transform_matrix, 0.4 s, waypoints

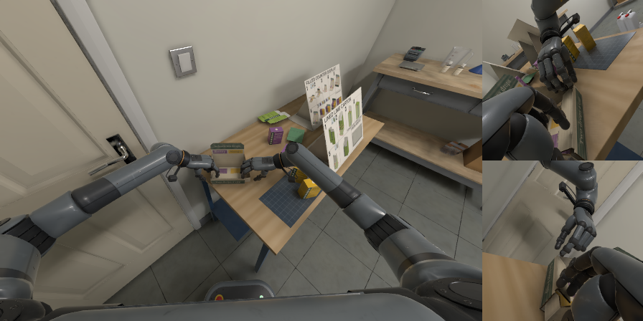R 552 -62 46, 5 43 -90, 10 90 43, 45, tips 16 16 124, 26 77 125, 6 77 124, -15 78 121. L 548 113 69, 4 -15 -99, -31 94 -16, 24, tips 17 -19 124, 26 -74 125, 6 -44 75, -13 -41 67. Base. Camera 126 -4 638, 66 -3 -75, -4 -100 0
right matrix: -0.994 0.095 0.050 0.552 0.108 0.896 0.430 -0.062 -0.004 0.433 -0.901 0.046; gripper: 0.045; thumb: 0.016 0.016 0.124; index: 0.026 0.077 0.125; middle: 0.006 0.077 0.124; ring: -0.015 0.078 0.121
left matrix: -0.950 -0.308 0.044 0.548 -0.311 0.938 -0.152 0.113 0.006 -0.158 -0.987 0.069; gripper: 0.024; thumb: 0.017 -0.019 0.124; index: 0.026 -0.074 0.125; middle: 0.006 -0.044 0.075; ring: -0.013 -0.041 0.067
base: 0.000 0.000 0.000

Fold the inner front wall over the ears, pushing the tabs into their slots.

right matrix: -0.994 0.097 0.044 0.551 0.106 0.909 0.402 -0.064 -0.001 0.405 -0.914 0.034; gripper: 0.030; index: 0.025 0.065 0.123; ring: -0.015 0.077 0.121
left matrix: -0.950 -0.311 0.042 0.550 -0.313 0.938 -0.150 0.117 0.008 -0.155 -0.988 0.051; thumb: 0.017 -0.018 0.124; index: 0.026 -0.075 0.125; middle: 0.006 -0.044 0.074
